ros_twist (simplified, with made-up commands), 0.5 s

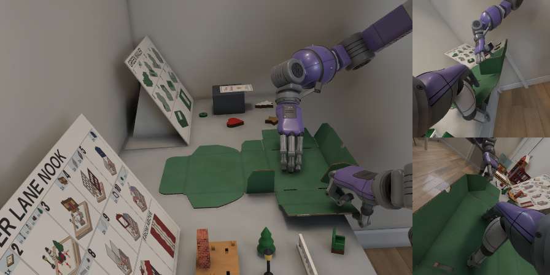R 506 -58 795, 2 2 -100, 14 99 3, 96, tips 16 -11 122, 21 106 124, 4 108 125, -13 107 122. L 458 189 803, 19 -35 -92, -42 82 -39, 28, tips 16 -17 106, 16 -76 108, 6 -44 74, -10 -40 66. Base. Camera 707 864 1273, 2 -92 -40, -100 1 -7

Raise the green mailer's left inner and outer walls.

right_twist: {linear: {x: 0.000, y: 0.000, z: 0.000}, angular: {x: 0.00, y: 0.00, z: 0.00}}
right_gripper: {position: 0.089}
right_thumb: {thumb_x: 0.000, thumb_y: 0.000, thumb_z: 0.000}
right_index: {index_x: 0.000, index_y: 0.000, index_z: 0.000}
right_middle: {middle_x: -0.001, middle_y: -0.002, middle_z: 0.002}
right_ring: {ring_x: 0.000, ring_y: 0.000, ring_z: 0.000}
left_twist: {linear: {x: 0.000, y: -0.069, z: 0.115}, angular: {x: 0.18, y: 0.08, z: -0.31}}
left_gripper: {position: 0.027}
left_thumb: {thumb_x: 0.000, thumb_y: 0.000, thumb_z: 0.000}
left_index: {index_x: 0.000, index_y: 0.000, index_z: 0.000}
left_middle: {middle_x: 0.000, middle_y: 0.000, middle_z: 0.000}
left_ring: {ring_x: 0.000, ring_y: 0.000, ring_z: 0.000}
cmd_vel: {linear: {x: 0.000, y: 0.000}, angular: {z: 0.000}}
